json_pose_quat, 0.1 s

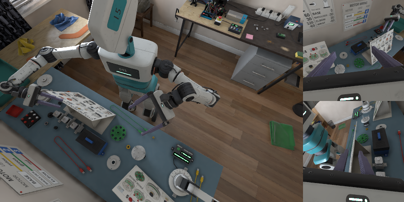R 426 -351 294, -14 82 -55, 85 -19 -50, 36. L 423 201 484, 49 -65 -58, -69 -70 20, 128. Base. Camera 584 310 1100, -40 -12 -91, -31 95 1
{"right": {"position": [0.426, -0.351, 0.294], "rotation": [0.439, -0.750, -0.463, -0.175], "gripper": 0.036}, "left": {"position": [0.423, 0.201, 0.484], "rotation": [0.255, 0.838, -0.293, 0.382], "gripper": 0.128}, "base": [0.000, 0.000, 0.000]}

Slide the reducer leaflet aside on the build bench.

{"right": {"position": [0.425, -0.343, 0.289], "rotation": [0.438, -0.750, -0.463, -0.175], "gripper": 0.030}}
